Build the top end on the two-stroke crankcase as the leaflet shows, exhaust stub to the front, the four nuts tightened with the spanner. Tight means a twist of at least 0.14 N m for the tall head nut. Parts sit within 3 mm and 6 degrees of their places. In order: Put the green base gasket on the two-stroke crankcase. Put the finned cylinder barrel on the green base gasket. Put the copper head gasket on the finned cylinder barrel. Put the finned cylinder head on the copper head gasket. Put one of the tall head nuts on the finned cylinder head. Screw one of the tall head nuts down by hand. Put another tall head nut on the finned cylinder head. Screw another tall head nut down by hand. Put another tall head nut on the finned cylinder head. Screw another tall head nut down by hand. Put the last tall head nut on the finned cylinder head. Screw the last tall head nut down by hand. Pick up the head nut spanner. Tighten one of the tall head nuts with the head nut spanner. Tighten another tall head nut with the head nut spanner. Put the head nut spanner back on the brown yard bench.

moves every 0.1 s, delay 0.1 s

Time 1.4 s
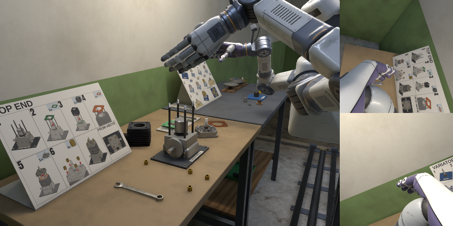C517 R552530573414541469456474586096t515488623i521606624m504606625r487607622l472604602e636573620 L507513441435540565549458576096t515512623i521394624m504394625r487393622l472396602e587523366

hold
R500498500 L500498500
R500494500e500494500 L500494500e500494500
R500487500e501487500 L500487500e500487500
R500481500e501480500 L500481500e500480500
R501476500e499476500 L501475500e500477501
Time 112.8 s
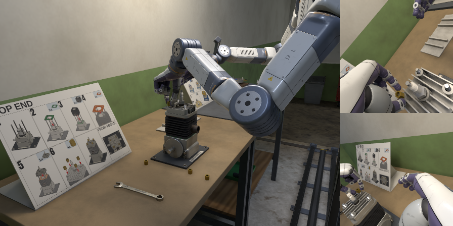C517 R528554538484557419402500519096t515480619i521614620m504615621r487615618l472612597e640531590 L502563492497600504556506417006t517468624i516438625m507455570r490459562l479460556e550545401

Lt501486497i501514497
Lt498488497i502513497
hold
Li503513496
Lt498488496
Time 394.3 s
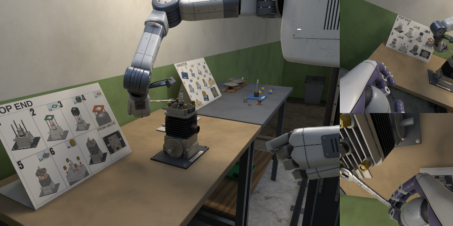C517 R477565499487506599506600494000t515539624i524554625m506554625r490543556l478542551e500485510 L557554366501557582600500499017t517476607i517430608m506456574r490460566l478461560e653552354

hold
hold
hold
R499500500
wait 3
R501500500499500499500
R502500500498500498500
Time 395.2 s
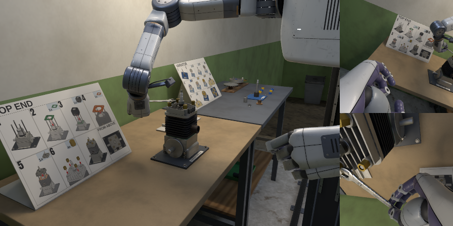C517 R477565499487506599506600494000t515539624i524554625m506554625r490543556l478542551e500485510 L557554366501557582600500499017t517476607i517430608m506456574r490460566l478461560e653552354

R502500501497500498500
R502501501497500498500
R502501501
R502500500499501499500
R502500500
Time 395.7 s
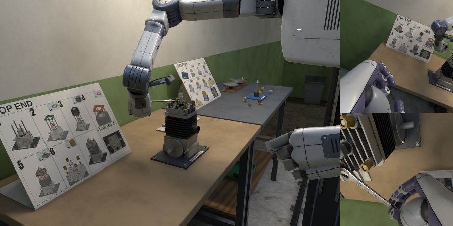C517 R478566500488511599509599490000t515539624i524554625m506554625r490543556l478542551e501484512 L557554366501557582600500499017t517476607i517430608m506456574r490460566l478461560e653552354

R502500500499500500500
R502500501
R502500501
R503500502
R504500502
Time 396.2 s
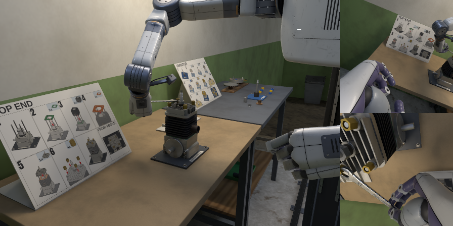C517 R479566500488512599509599489000t515539624i524554625m506554625r490543556l478542551e501484513 L557554366501557582600500499017t517476607i517430608m506456574r490460566l478461560e653552354

R504500502
R504500501
R504500501
R504499502
R503499502
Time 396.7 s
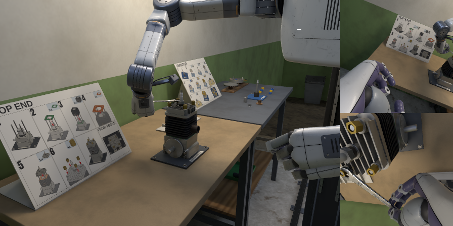C517 R481566501488512599509599489000t515539624i524554625m506554625r490543556l478542551e501484514 L557554366501557582600500499017t517476607i517430608m506456574r490460566l478461560e653552354

hold
hold
hold
hold
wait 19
R498500507500507500500
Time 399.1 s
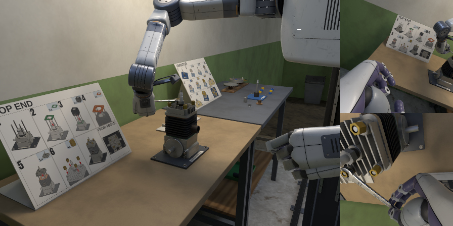C517 R481565501488512599509599489000t515539624i524554625m506554625r490543556l478542551e501484515 L557554366501557582600500499017t517476607i517430608m506456574r490460566l478461560e653552354

R497500514500514500500
R496500518500518500500
R497500518500518500500e502502507
R498500519500518500500e502500507
R499500519500518500500
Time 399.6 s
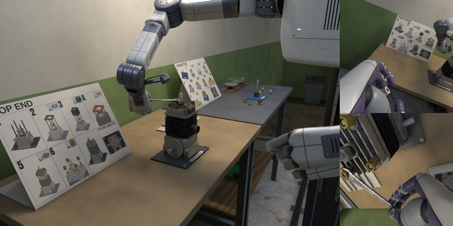C517 R481566508513512599506599487000t515539624i524554625m506554625r490543556l478542551e502485518 L557554366501557582600500499017t517476607i517430608m506456574r490460566l478461560e654552354

R501500518500518500500
R502500518500518500500
R503500519500518500500
R504500518500516500500
R503500512500510500500
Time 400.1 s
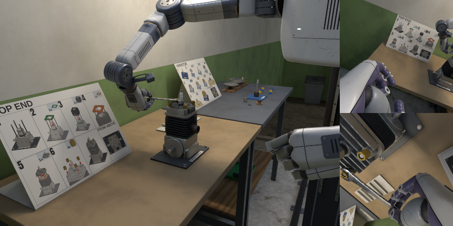C517 R483566517543512590502599486000t515539624i524554625m506554625r490543556l478542551e505486524 L557554366501557582600500499017t517476607i517430608m506456574r490460566l478461560e654552354

R501500504500504500500
hold
R500500500
hold
R500499498500498500500
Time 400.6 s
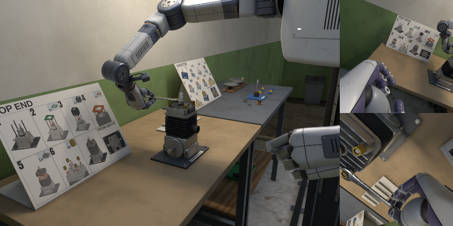C517 R484566519548512587501599486000t515539624i524554625m506554625r490543556l478542551e505487525 L557554366501557582600500499017t517476607i517430608m506456574r490460566l478461560e654552354

R498499494500494500500
R498500493500493500500
R499500495
hold
hold
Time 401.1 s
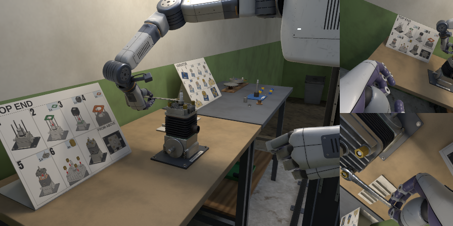C517 R483566517542512590502599486000t515539624i524554625m506554625r490543556l478542551e504486523 L557554366501557582600500499017t517476607i517430608m506456574r490460566l478461560e654552354

hold
R502500506500506499500t501508498m500496498
R504500512500512499500
R505500517500516500500
R506500517500517500500
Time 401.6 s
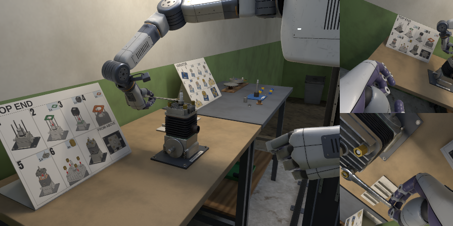C517 R484566519551511585501599486000t515538624i524554625m507553625r490543556l478542551e506487526 L557554366501557582600500499017t517476607i517430608m506456574r490460566l478461560e654552354

R508500516500517500500
R508500515500516500500e505498511
R509500515500516500500
R509500513500515500500
R507500509500510500500
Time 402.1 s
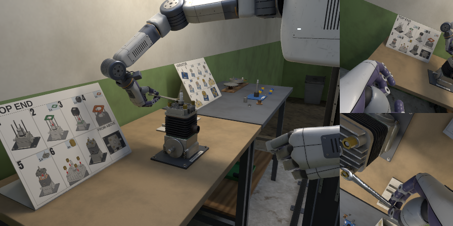C517 R489566526573511567497599487000t515538624i524554625m507553625r490543556l478542551e509487532 L557554366501557582600500499017t517476607i517430608m506456574r490460566l478461560e654552354

R503500504500504500500
hold
hold
hold
R498500497500496500500
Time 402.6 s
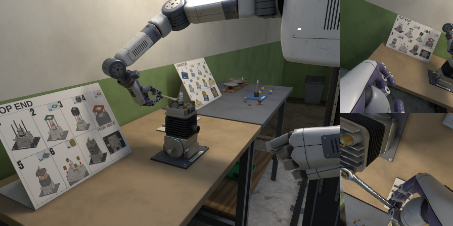C517 R490566528577511562496599487000t516538624i524554625m507553625r490543556l478542551e509487533 L557554366501557582600500499017t517476607i517430608m506456574r490460566l478461560e654552354

R496500494500492500500
R496499495
R498499498500497500500
hold
hold
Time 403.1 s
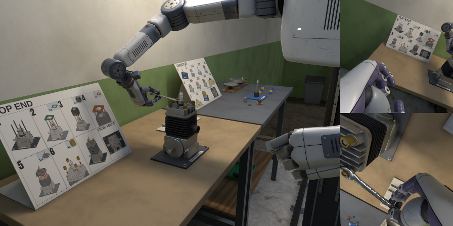C517 R489565526572511568497599487000t516538624i524554625m507553625r490543556l478542551e508487531 L557554366501557582600500499017t517476607i517430608m506456574r490460566l478461560e654552354

R504500505500506500500
R508500509500512500500
R510500512500515500500
R511500512500515500500
R512500512500516500500
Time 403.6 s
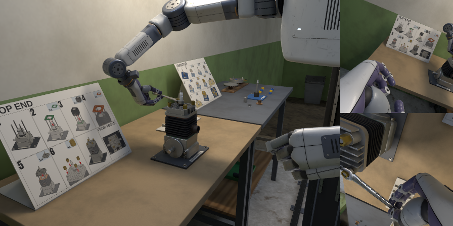C517 R492566529582511556495599487000t515538624i524554625m507553625r490543556l478542551e511488536 L557554366501557582600500499017t517476607i517430608m506456574r490460566l478461560e654552354

R512500511500515500500
R508500507500509500500
hold
hold
R501500501500500500500
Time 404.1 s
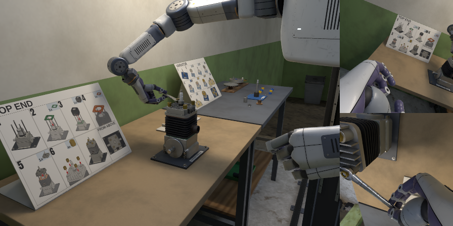C517 R496566532590511542493599489000t516538624i524554625m507553625r490543556l478542551e513488540 L557554366501557582600500499017t517476607i517430608m506456574r490460566l478461560e654552354

hold
R499500499499498500500
R496500497499494500500t500509497m499498498
R495500496500493500500
R497499497500495500500
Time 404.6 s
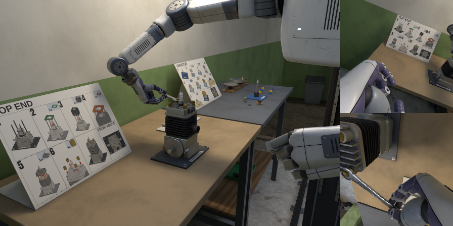C517 R495566531588512546493599488000t516538624i524554625m506554625r490543556l478542551e512488539 L558554366501557582600500499017t517476607i517430608m506456574r490460566l478461560e654552354

hold
R500500500
hold
R500500500
R498500501
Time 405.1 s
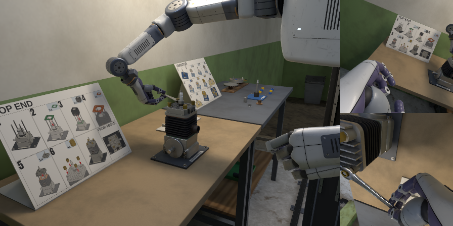C517 R494566531587512548494599488000t515539624i524554625m506554624r490543556l478542551e512488538 L557554366501557582600500499017t517476607i517430608m506456574r490460566l478461560e654552354

R497500503
R496500504
R496500504
R496500504
R497500503
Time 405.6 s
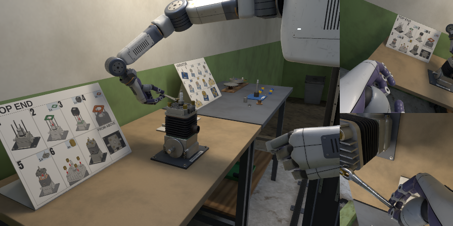C517 R493566532587512548494599488000t515539624i524554625m506554624r490543556l478542551e512488538 L557554366501557582600500499017t517476607i517430608m506456574r490460566l478461560e654552354

R498500502
hold
hold
hold
R493496507
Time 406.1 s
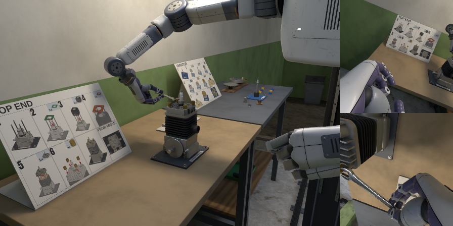C517 R492566533587512548494599488000t515539624i524554625m506554624r490543556l478542551e512488537 L557554366501557582600500499017t517476607i517430608m506456574r490460566l478461560e654552354

R484492513
R473481511500499500500e491496485
R467473502500497500500
R468475490498491502500
R474486484497484503500
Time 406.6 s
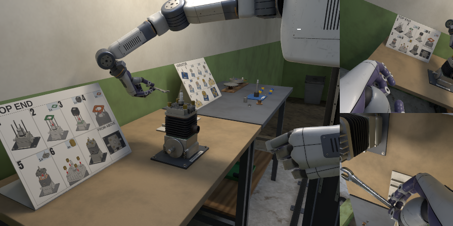C517 R479557536584513552493599486000t515539624i524554625m506554624r490543556l478542551e508487530 L557554366501557582600500499017t517476607i517430608m506456574r490460566l478461560e653552354

R479495481496480503500
R481498482496480503500t500509497m500498500
R483500483496481503500
R483500484496481503500
R483500483496480503500
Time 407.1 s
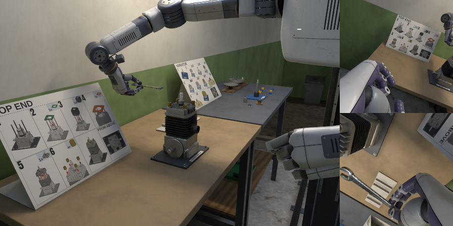C517 R469556528561521576494597478000t515539624i524554625m506554625r490543556l478542551e505485524 L557554366501557582600500499017t517476607i517430608m506456574r490460566l478461560e653552354

R484500483496480503500
R485501482496480503500e497493493
R487501481495481502500e497491493
R490503480495481501500
R493505479495481500500
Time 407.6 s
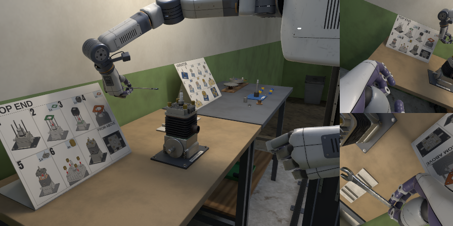C517 R460557520532530590499595469000t515539624i524554625m506554625r490543556l478542551e503481521 L558554366501557582600500499017t517476607i517430608m506456574r490460566l478461560e654552354

R494506478494480500500
R495506478494480499500
R495506478494480499500
R495506478495481499500
R495506478495481499500
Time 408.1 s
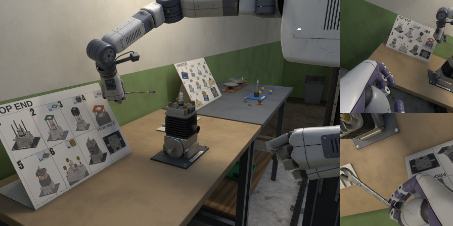C517 R456560508500538592512592462000t515539624i524554625m506554625r490543556l478542551e503481520 L557554366501557582600500499017t517476607i517430608m506456574r490460566l478461560e653552354

R495507478495481499500
R495507479494481499500
R494506479494480499500e499497498
R494506480494480499500
R495506480495481499500
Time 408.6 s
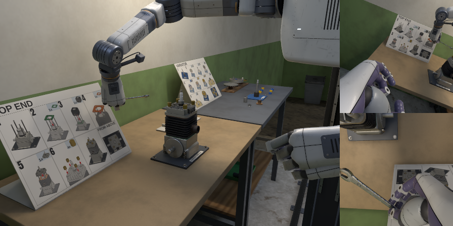C517 R452564497470547583527588460000t515539624i524554625m506554625r490543556l478542551e502480519 L557554366501557582600500499017t517476607i517430608m506456574r490460566l478461560e653552354

R496506480495481499500
R496506479495480499500
R499506479495480498500
R503506479496481497500
R506505479496481496500
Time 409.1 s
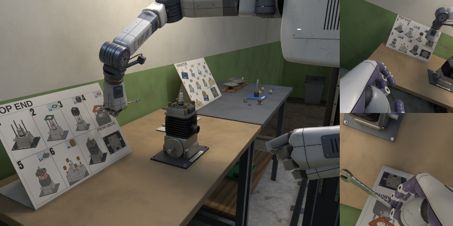C517 R450567486446554565542584465000t515539624i524554625m506554625r490543556l478542551e502481519 L557554366501557582600500499017t517476607i517430608m506456574r490460566l478461560e653552354

R506505480497481496500e500499500
R504503488498488497500e500499500
Re500499500
R500500500
R500500500500500500500
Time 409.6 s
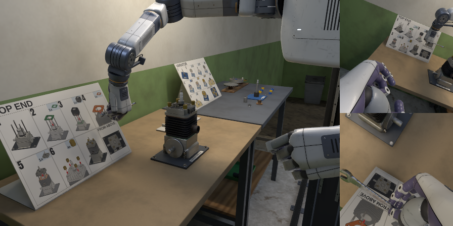C517 R451569480438558553551581470000t515539624i524554625m506554625r490543556l478542551e502481519 L557554366501557582600500499017t517476607i517430608m506456574r490460566l478461560e653553354

hold
R502501495500496499500
R504503488499489497500
R506505482497483496500
R506506479497480496500
R506506479498480496500
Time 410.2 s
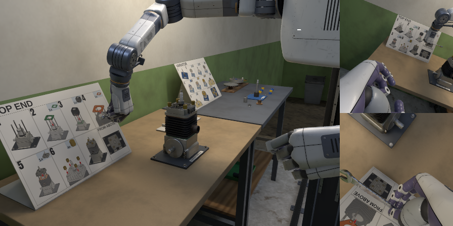C517 R452570475433562540558578477000t515539624i524554625m506554625r490543556l478542551e502481519 L557554366501557582600500499017t517476607i517430608m506456574r490460566l478461560e653553354

R506506479498480495500e498498493
R506506479499480495500e498500493
R506506479499480495500e497501490
R506507479500481494500
R504504479500481495500
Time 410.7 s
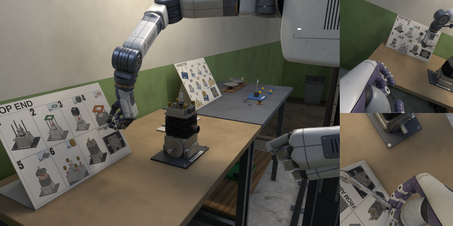C517 R455574463428568514569572498000t515539624i524554625m506554625r490543556l478542551e501482515 L557554366501557582600500499017t517476607i517430608m506456574r490460566l478461560e654552354

R505506480500481495500
R506506480500480495500
R508507481500480494500
R510508483501481495500
R513509485503481496500
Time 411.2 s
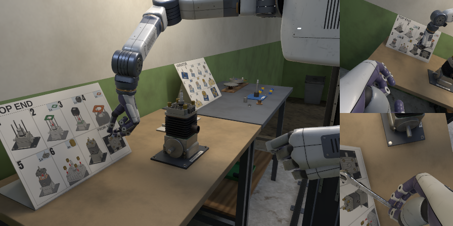C517 R458577452435575491572566523000t515539624i524554625m506554625r490543556l478542551e500484510 L557554366501557582600500499017t517476607i517430608m506456574r490460566l478461560e654552354

R515510485504480496500
R515510485504480496500
R514510485503481496500e498501486
R514510485503481496500
R514510485503481496500
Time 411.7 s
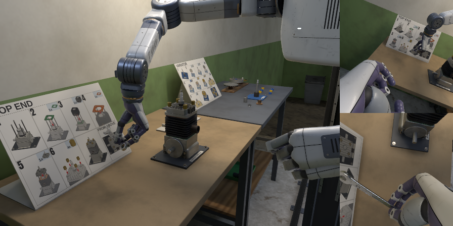C517 R466583444446580474564559549000t515539624i524554625m506554625r490543556l478542551e499486503 L557554366501557582600500499017t517476607i517430608m506456574r490460566l478461560e654552354

R514510486504481495500
R514510485504480495500
R513510485503480496500
R513510484503481496500
R516513484503482496500
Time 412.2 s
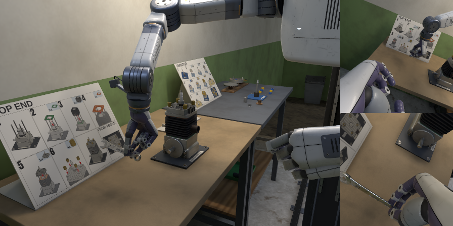C517 R473588436463585463547551572000t515539624i524554625m506554625r490543556l478542551e499489496 L557554366501557582600500499017t517476607i517430608m506456574r490460566l478461560e654552354

R520519483503483496500
R522525485502487498500
R522528487e503514479
R520527491
R516522493500500500500
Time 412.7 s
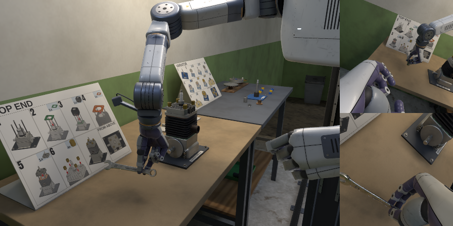C517 R483600428475588460533547582000t515539624i524554625m506554625r490543556l478542551e500496486 L557554366501557582600500499017t517476607i517430608m506456574r490460566l478461560e653553354

R510514496
R505506498
hold
hold
hold
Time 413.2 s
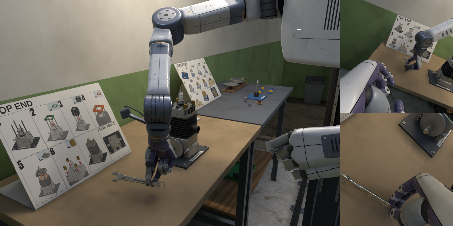C517 R487604426475588460533547582000t515539624i524554625m506554625r490543556l478542551e501499484 L557554366501557582600500499017t517476607i517430608m506456574r490460566l478461560e653552354

R500505500
R500511500
R500514500
R499513500
R500512500
R500510500
